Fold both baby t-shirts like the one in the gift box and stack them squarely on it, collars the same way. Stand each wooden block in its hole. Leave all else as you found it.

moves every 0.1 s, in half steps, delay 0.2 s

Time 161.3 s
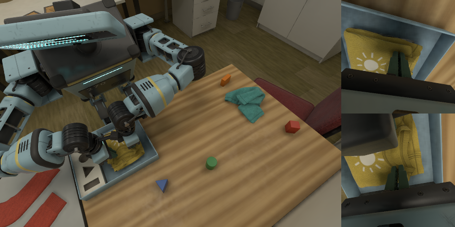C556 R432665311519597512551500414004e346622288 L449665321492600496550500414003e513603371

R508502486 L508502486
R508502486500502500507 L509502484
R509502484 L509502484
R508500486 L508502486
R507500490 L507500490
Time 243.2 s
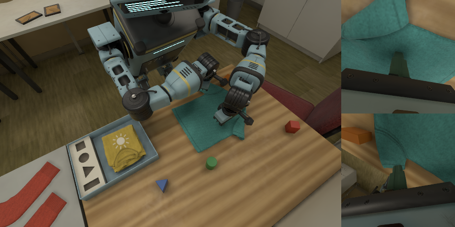C556 R533664397509595531467532411000e462619339 L548675349494599509416500446000e585616414

R475506422478490501500e467476486
R473508421478490501500
R474510419478490501500
R475514422478490501500
R478516430482490501500
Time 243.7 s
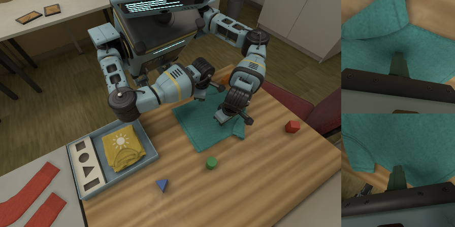C556 R526665376507599511476512404000e453613335 L548675349494599509416500446000e585616414

R482516445487492501500
R487518460491496501500
R491520475
R495522485498500499500
R499522493
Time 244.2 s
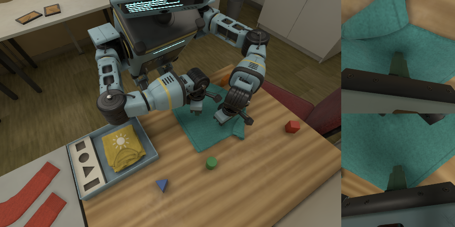C556 R520669359506600497484498401000e445613333 L548675349494599509416500446000e585616414

R500520496e500502500
R499512497
hold
hold
R500500500
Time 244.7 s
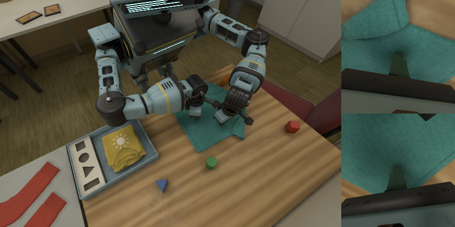C556 R520674357506600496484497401000e444615332 L548675349494599509416500446000e585616414

R500504500
R500508500
R500510500
R500510500
R500508500
R500500500 L500500500
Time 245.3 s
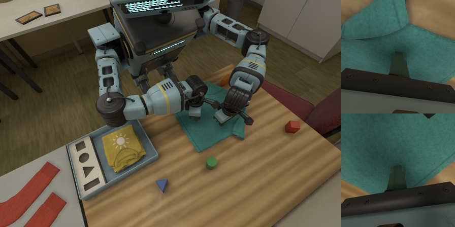C556 R519675357506600496484497401000e444616332 L548675349494599509416500446000e585616414

hold
hold
hold
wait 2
L501498494498496499500
R500502500 L504494486497490497500
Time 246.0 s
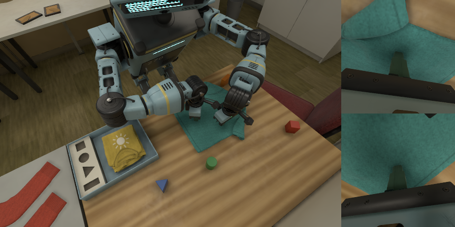C556 R519675357506600496484497401000e444616332 L548675349494599509416500446000e585616414

L506492481496486494500
L509494480494484493500
L518498479490484493500
L528500479488482493500
L536502483488482493500
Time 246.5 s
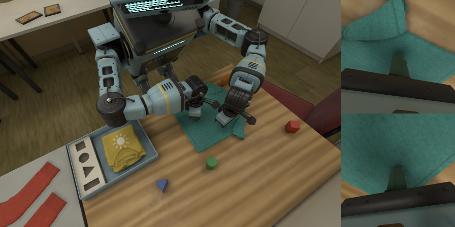C556 R519675357506600496484497401000e444616332 L550673345498600504423501437000e583615412

L538504482490482493500
L538502483490482493500
L537500485492484494500
L536500487492484494500
L534500486493484497500
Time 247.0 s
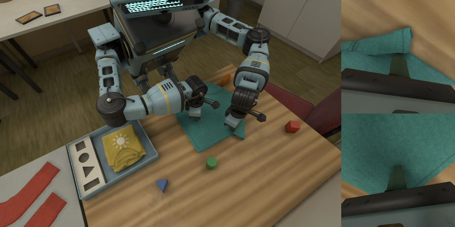C556 R519675357506600496484497401000e444616332 L560674340504600494434498425000e586615414

L536500487493484497500e507494505
L536500487493484495500e505494504
L536498487493484495500e503494503
L538498488493486495500
L541498485492486494500
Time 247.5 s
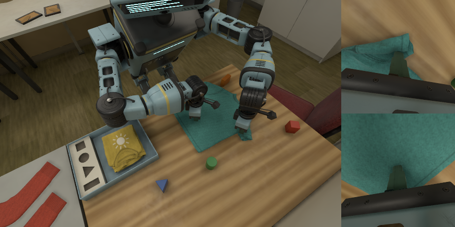C556 R519675357506600496484497401000e444616332 L570674336510599488448495415000e587614416

L544502484490484493500
L547500481488484493500
L549500482486486492500
L546498483485486494500
L543498486487484495500
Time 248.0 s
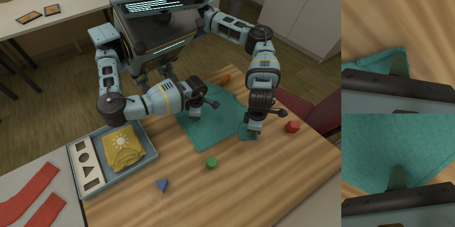C556 R519675357506600496484497401000e444616332 L581673332517597481459490409000e588614417

L533498488488484497500
L519498491489484500500
L509492495492484503500
L503486499495484507500
L500478500497482507500
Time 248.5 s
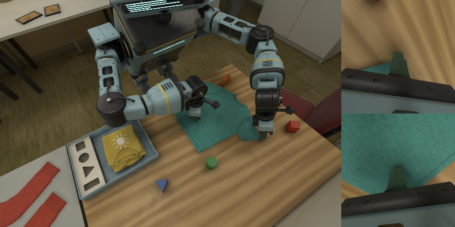C556 R519675357506600496484497401000e444616332 L590673329523594474472481406000e590615419

L498472499497480507500
L496470498498484510500
L498474499498488510500e499484497
L500486500499492506500
hold
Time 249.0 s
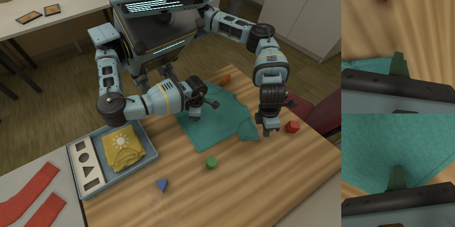C556 R519675357506600496484497401000e444616332 L590666328519595475489476403000e590613419

hold
R501490494500496500510 L493500501502490505510
R501478487499490502500 L485500505506478511523
R502470481499486502500 L479500508508470517500
R500470478499484502505 L476500510508468517510
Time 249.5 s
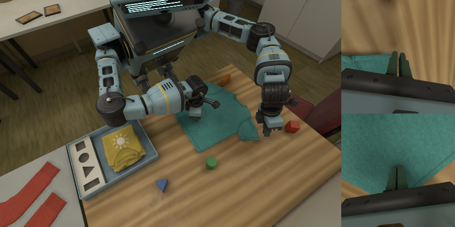C556 R520674356506600496486497401008e443616332 L589665329517596477498477403013e590612418

R498476473499484502500 L479500508508470517500
R499484471501482503505 L482500507509474515500
R501492466501478503500 L489502506509480510500
R500496459501476503505 L490502504508484506500
R500500450500472504500 L491504505508484506500
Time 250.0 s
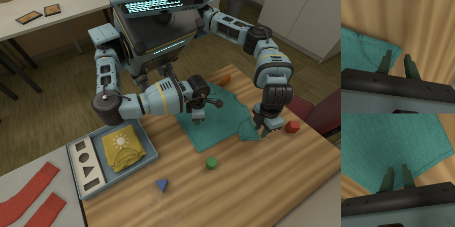C556 R520668349505600497502497400020e442613332 L583665331507599488527487405030e586613415

R501502442500470504504 L491506505508484506503
R500504439501468503500 L493508506508486506500
R499504436501468503504e500498500 L496508505507488505500
R499504441501472503500 L494510504505490504500
R501502446501476503500 L495510502505492504500
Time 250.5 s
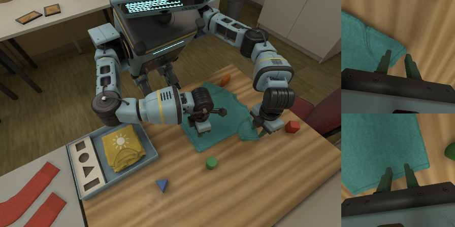C556 R520668334502600499530499405033e441613332 L581666332503600497541496409033e582613411

R502504460501480503500 L497510503504494502500
R501506472499488502500 L497512501502496501500
R500512485500494500500 L499516502
R499518491 L499518502
R500522496 L497520501
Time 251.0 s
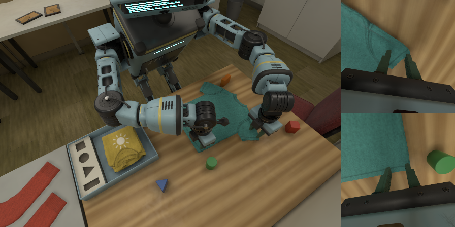C556 R520669323500600500546500411033e443614332 L580669333500600500547500412033e580615410

R500522496 L498518499
R501516498 L500510500
R500506500
hold
hold
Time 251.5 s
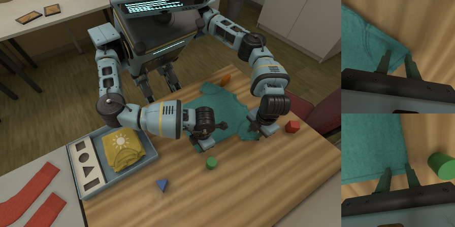C556 R520674322500600501547500412033e443617332 L580673333501600500547500411033e580618410

hold
R500502500 L500504500
R500506500 L500506500
R500508500 L500508500
R500508500 L500506500
R500506500 L500506500
R500508500 L500506500
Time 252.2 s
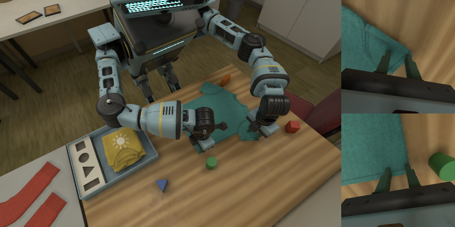C556 R520675322500600501547500412033e443617332 L580674333500600500547500411033e580618410

L500508500
L500508500
L500508500
R500508500500500500497 L500508500502500501496
R499508502 L499508502
R498508504500500500493 L498508504500500500492
